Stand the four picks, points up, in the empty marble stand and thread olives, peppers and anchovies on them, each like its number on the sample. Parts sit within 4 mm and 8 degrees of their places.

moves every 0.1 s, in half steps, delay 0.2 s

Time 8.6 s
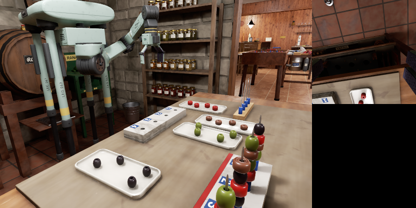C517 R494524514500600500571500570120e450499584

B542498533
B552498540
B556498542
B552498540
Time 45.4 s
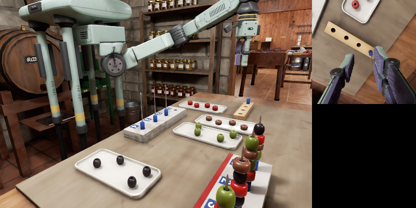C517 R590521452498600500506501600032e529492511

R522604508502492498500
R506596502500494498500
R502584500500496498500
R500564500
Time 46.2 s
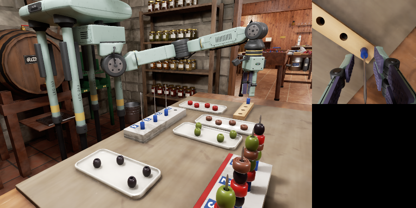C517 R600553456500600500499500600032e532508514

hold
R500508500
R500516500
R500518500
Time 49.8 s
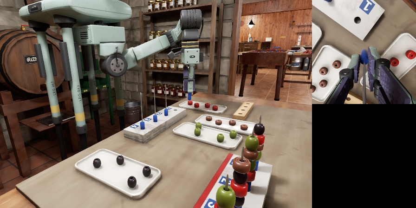C517 R529543437501600500498500600012e523494527

R462526488
R482524494
R496514498
R500506500
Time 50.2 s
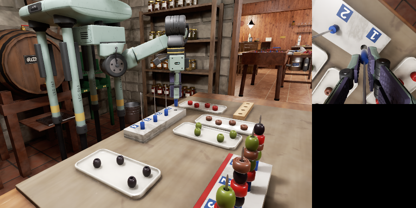C517 R517548433500600500498500600012e525493523

hold
hold
hold
R502504502
R502508502
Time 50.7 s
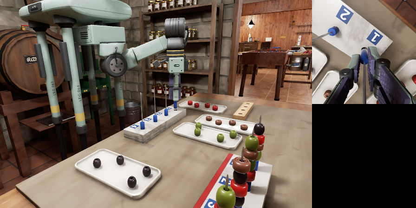C517 R517549433500600500498500600012e525494523

R500510500
R498512500
R500512500
R500510500
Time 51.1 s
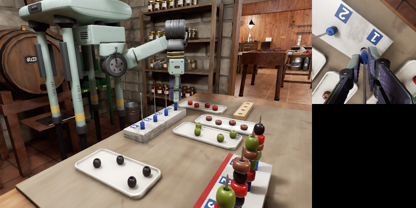C517 R517551433500600500498500600012e525495524

R500510500
R500512500
R500512500
R500512500
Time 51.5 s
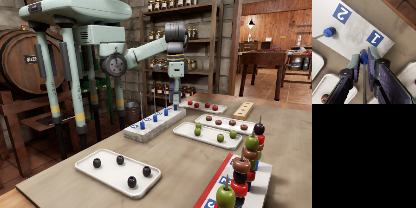C517 R517553433500600500498500600012e526496524

R500510500
R500508500
R500506500
hold
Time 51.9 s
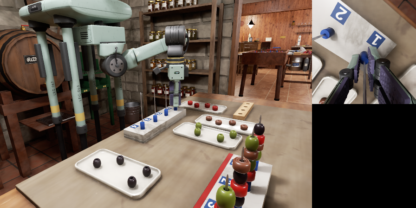C517 R517556433500600500498500600012e526497524

hold
R500500500500500500520
hold
hold
hold
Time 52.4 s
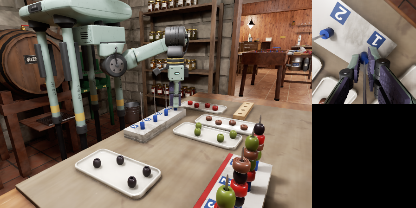C517 R517556433500600500498500600012e526497524

hold
hold
R500492500
R500476500
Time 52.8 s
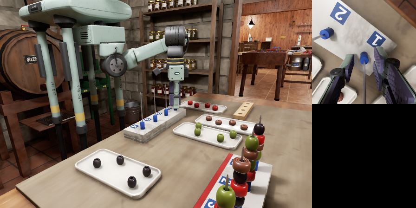C517 R517556433500600500498500600032e526497524

R500452500500496500500
R500424500500488500500
R500404500500480500500
R500392500500476500500
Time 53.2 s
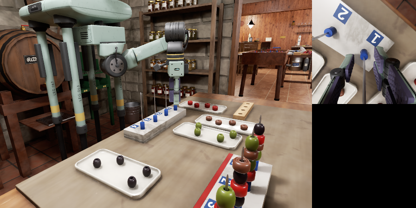C517 R517551433500600500497500600032e525495524

R502400492500476500496
R506410478500476502500e498466466
R512450458502478502500e516488448
R520494434502478500500e522492432
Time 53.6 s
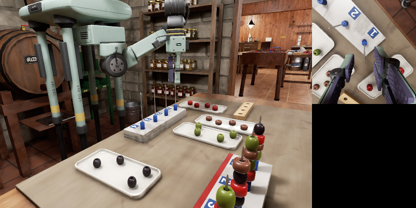C517 R517529433501600499480501598031e521484522

R522534420500476500500e524500426
R524558414500474500500e536532420
R524574416500472500500e536544420
R524580414498472498500e526534424
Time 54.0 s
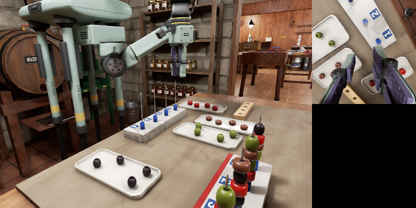C517 R521525421500600500464500593028e525482509

R522576416498472498500e518526428
R522576418498472498500
R520572426498476498500
R518566436498482498500
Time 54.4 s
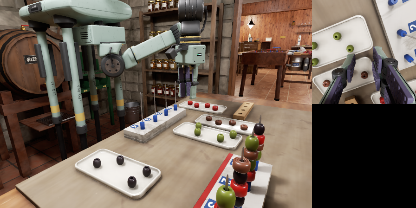C517 R525541403499600501446499584028e531490492

R512550452498490498500
R508538470
R504524484
hold
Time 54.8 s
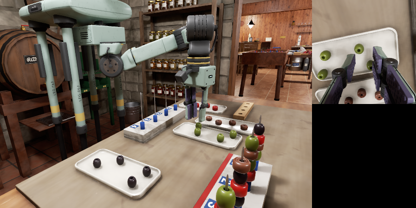C517 R529554389500600501435499576028e533495479

hold
hold
R500508502
R500518502
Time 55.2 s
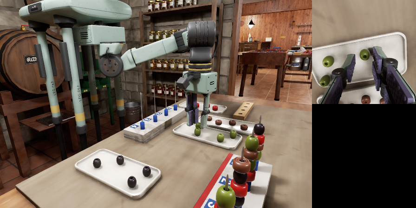C517 R530557387500600500435500576028e533497478

R502528502
R500530502
R500524502
R500516500
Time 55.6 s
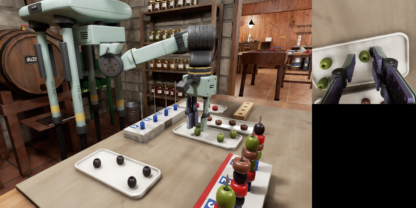C517 R530560387500600500435500576028e534498478

hold
hold
R500500500500498500487
hold
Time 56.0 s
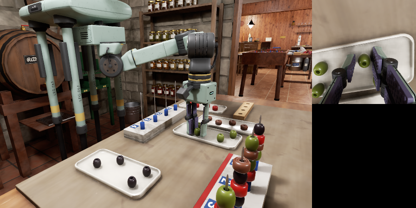C517 R530564388500600500435500576028e534500478

R500502500500500500500
hold
R500500500
hold
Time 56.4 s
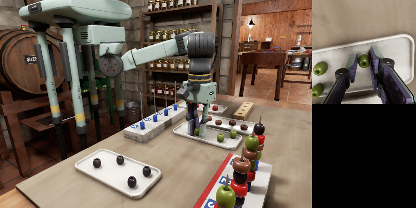C517 R530564388500600500434500575018e534500478

hold
hold
R500486500
R500466500
R500440502
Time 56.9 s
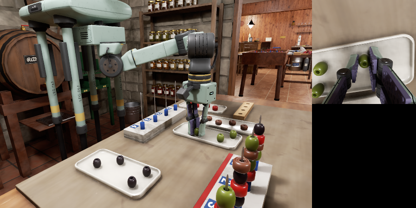C517 R530564388500600500434500575017e534500478

R498420508
R494408522
R488408542
R482422564
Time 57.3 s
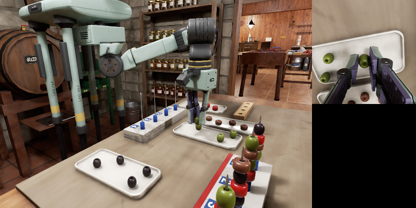C517 R530553388500600500434500575017e533494479

R478434580
R474450590
R472462598
R472470600
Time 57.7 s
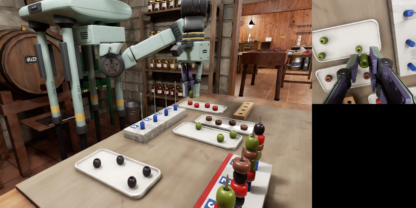C517 R526535401501600499434501575017e530486491

R474474598
R476480584
R480486570
R486494550
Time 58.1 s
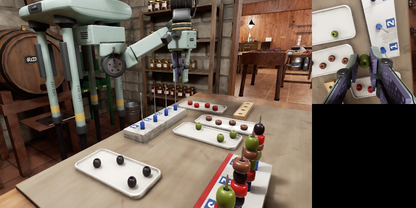C517 R520528421501600499434501575017e525483511

R490502532
R496504514
hold
hold
